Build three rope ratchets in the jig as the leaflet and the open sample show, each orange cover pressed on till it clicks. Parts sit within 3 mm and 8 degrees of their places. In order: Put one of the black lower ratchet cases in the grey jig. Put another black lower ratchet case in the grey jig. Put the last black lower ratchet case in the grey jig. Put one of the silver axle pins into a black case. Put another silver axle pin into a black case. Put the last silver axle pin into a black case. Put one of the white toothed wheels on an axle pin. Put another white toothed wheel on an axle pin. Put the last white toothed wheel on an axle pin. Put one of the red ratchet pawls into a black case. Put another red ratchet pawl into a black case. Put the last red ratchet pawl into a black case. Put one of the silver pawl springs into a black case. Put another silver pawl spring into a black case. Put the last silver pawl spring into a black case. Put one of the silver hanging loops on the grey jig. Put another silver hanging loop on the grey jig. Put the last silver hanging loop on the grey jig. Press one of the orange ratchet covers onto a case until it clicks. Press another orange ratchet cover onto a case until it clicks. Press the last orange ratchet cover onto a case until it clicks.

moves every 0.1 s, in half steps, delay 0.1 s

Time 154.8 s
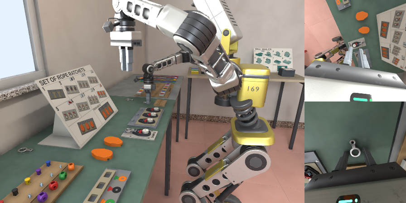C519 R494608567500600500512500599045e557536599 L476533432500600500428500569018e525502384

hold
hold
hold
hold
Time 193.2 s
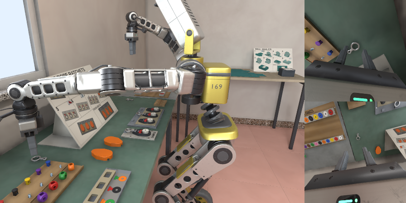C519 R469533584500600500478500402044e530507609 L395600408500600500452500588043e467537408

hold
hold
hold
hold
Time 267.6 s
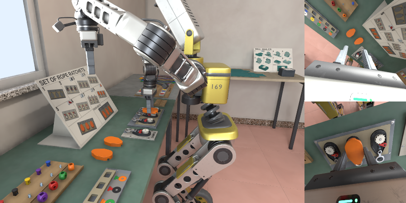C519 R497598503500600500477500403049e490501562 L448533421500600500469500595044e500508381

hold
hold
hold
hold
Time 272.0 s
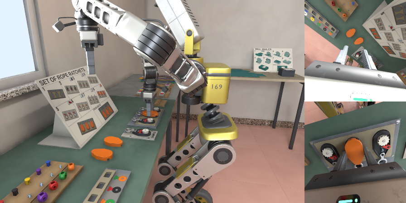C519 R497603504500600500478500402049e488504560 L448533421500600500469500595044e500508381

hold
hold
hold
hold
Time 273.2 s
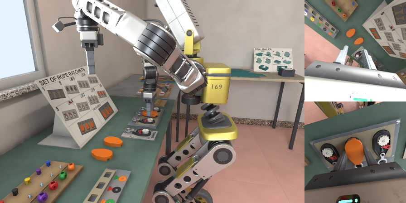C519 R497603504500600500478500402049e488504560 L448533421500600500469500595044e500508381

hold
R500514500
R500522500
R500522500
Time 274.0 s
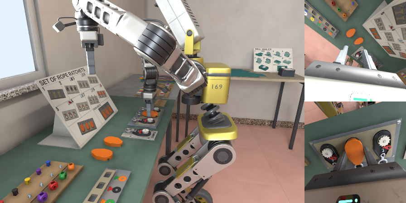C519 R497603504500600500478500402049e488504560 L448533421500600500469500595044e500508381

hold
R500502500500500500500
hold
hold
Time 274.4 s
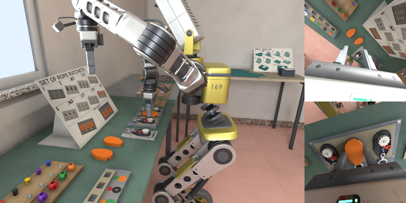C519 R497603504500600500478500402049e488504560 L448533421500600500469500595044e500508381

hold
hold
hold
hold
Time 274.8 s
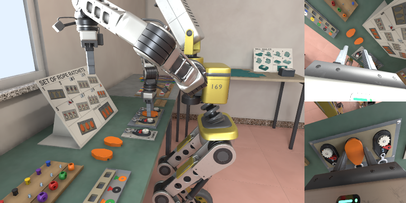C519 R497603504500600500478500402049e488504560 L448533421500600500469500595044e500508381

hold
hold
hold
hold
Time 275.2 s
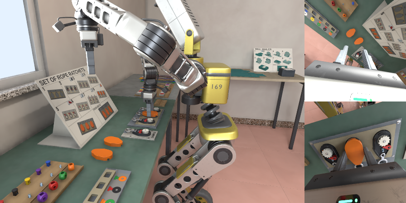C519 R497603504500600500478500402049e488504560 L448533421500600500469500595044e500508381

hold
hold
hold
hold
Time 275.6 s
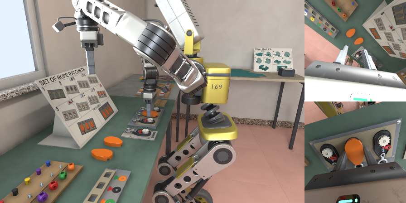C519 R497603504500600500478500402049e488504560 L448533421500600500469500595044e500508381

hold
hold
hold
hold
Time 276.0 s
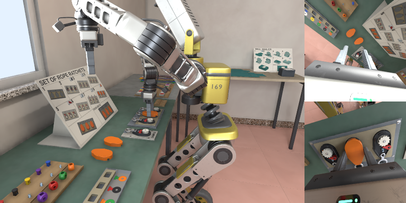C519 R497603504500600500478500402049e488504560 L448533421500600500469500595044e500508381

hold
hold
hold
hold
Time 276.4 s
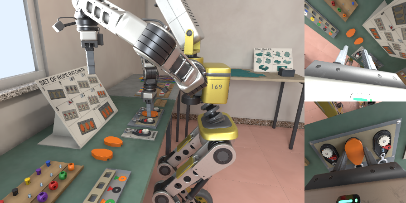C519 R497603504500600500478500402049e488504560 L448533421500600500469500595044e500508381

hold
hold
hold
hold
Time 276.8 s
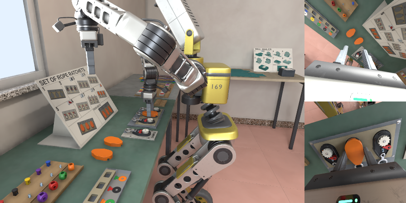C519 R497603504500600500478500402049e488504560 L448533421500600500469500595044e500508381

hold
hold
hold
hold
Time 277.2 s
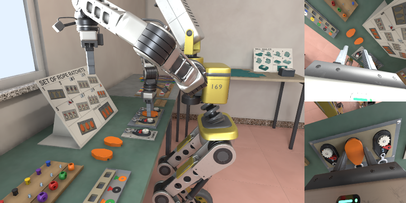C519 R497603504500600500478500402049e488504560 L448533421500600500469500595044e500508381

hold
hold
hold
hold
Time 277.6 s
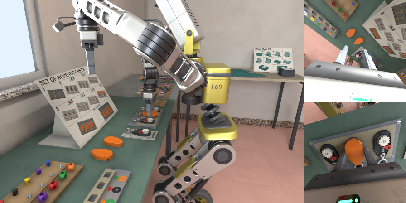C519 R497603504500600500478500402049e488504560 L448533421500600500469500595044e500508381

hold
hold
hold
hold
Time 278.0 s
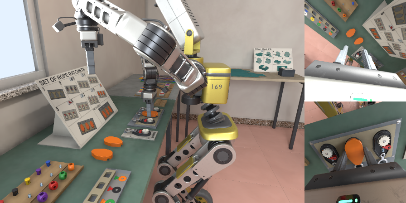C519 R497603504500600500478500402049e488504560 L448533421500600500469500595044e500508381

hold
hold
hold
hold
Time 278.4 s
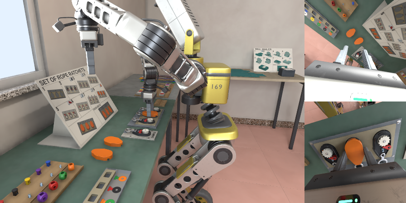C519 R497603504500600500478500402049e488504560 L448533421500600500469500595044e500508381

hold
hold
hold
hold
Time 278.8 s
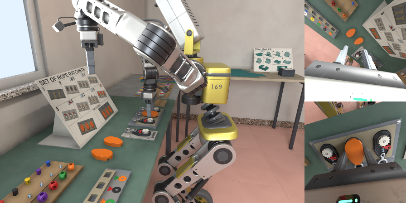C519 R497603504500600500478500402049e488504560 L448533421500600500469500595044e500508381

hold
hold
hold
hold
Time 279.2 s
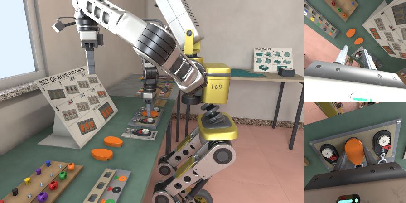C519 R497603504500600500478500402049e488504560 L448533421500600500469500595044e500508381

hold
hold
hold
hold
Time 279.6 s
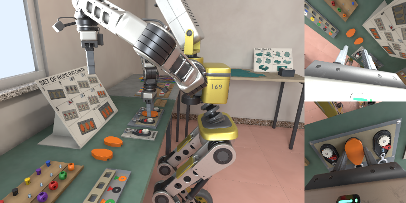C519 R497603504500600500478500402049e488504560 L448533421500600500469500595044e500508381

hold
hold
hold
hold
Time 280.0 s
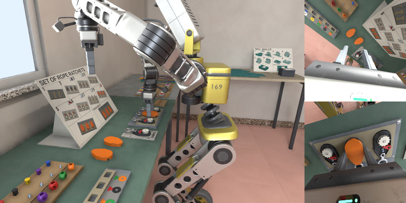C519 R497603504500600500478500402049e488504560 L448533421500600500469500595044e500508381

hold
hold
hold
hold
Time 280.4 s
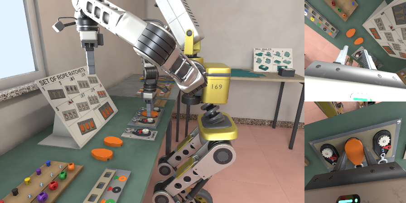C519 R497603504500600500478500402049e488504560 L448533421500600500469500595044e500508381

hold
hold
hold
hold
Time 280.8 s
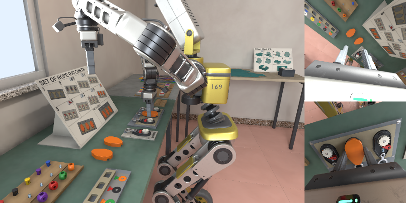C519 R497603504500600500478500402049e488504560 L448533421500600500469500595044e500508381

hold
hold
hold
hold
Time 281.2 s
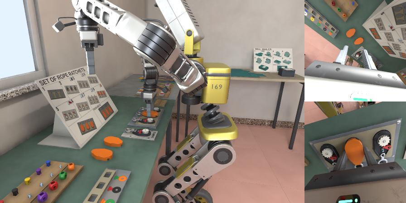C519 R497603504500600500478500402049e488504560 L448533421500600500469500595044e500508381

hold
hold
hold
hold
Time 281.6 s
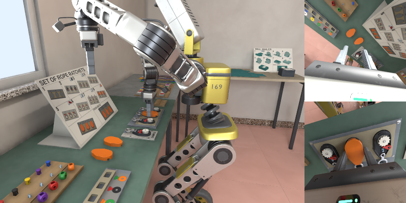C519 R497603504500600500478500402049e488504560 L448533421500600500469500595044e500508381

R500502500500500500513 L500500500500500500518
hold
hold
R500500500
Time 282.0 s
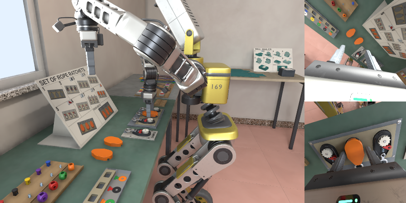C519 R497603504500600500478500402062e488504560 L448533421500600500469500595062e500508381

hold
R500488500 L501512498500504500500
R500472500 L502528497500510500500
R497452510 L505560491500520500500
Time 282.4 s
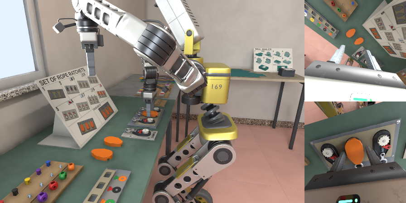C519 R497602504500600500478500402062e488503560 L448534421500600500471500596062e500509381

R493434521 L505592487500530500500
R485420544 L509612484500536500500
R475412569 L509618484500540500500e521556466
R470414586 L508618486500540500500e523550471
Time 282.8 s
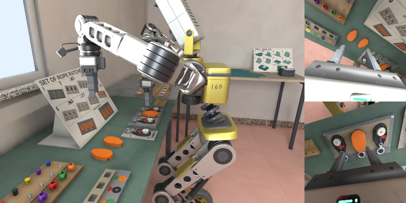C519 R494587510500600500478500402062e496499571 L449554418500600500493500600062e502518374

R468418594 L508616486500538500500e520548477
R468424599 L509612484500534500500e518546480
R466426602 L508606486500532500500e516540484
R465428604 L507600488500528500500e510534490
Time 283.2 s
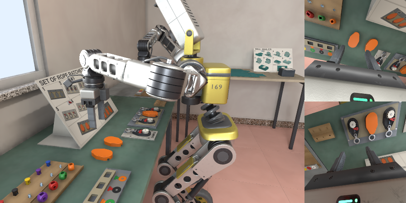C519 R488570530500600499478499402062e512500594 L451579415500600500520500598062e506529369

R464430606 L506594490500524500500e509528491
R464430606 L504576493502516501500
R462430605 L502554497502508501500
R462430605e531510518 L500528500499504502500
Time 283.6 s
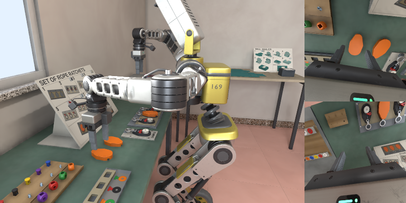C519 R480554552500600499478499402062e526507607 L452597413500600500535500594062e508535367

R464428606 L500510500
R466430602 L500502500500500500500
R466434598 L500500500
R470448579
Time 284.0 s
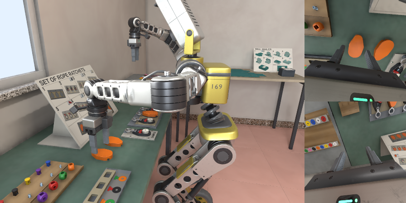C519 R472538576500600499479499402062e531509610 L452599413500600500536500593062e508535367

R479464555
R488480530
hold
hold
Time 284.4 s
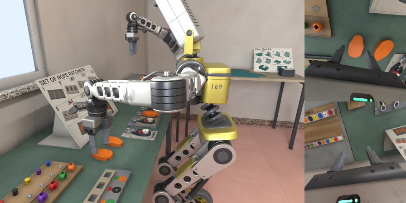C519 R470532584500600499478499402062e530508609 L452599413500600500536500593062e508535367

hold
hold
hold
hold
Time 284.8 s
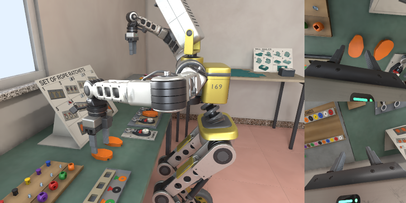C519 R469533584500600500478500402062e530508609 L452599413500600500536500593062e508535367

hold
hold
hold
hold
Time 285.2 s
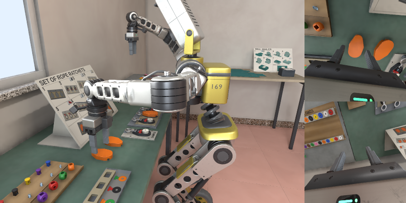C519 R469533584500600500478500402062e530508609 L452599413500600500536500593062e508535367

hold
hold
hold
hold
